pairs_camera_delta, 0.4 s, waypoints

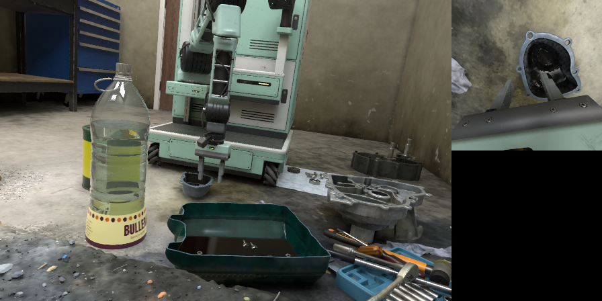R -52 91 1069, -12 97 22, -97 -16 17, 56. Camera 390, 11 -97 -22

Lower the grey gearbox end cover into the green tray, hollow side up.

position x=-3 y=+26 z=+6 rotation rx=+0.0 ry=+0.2 rz=-0.5
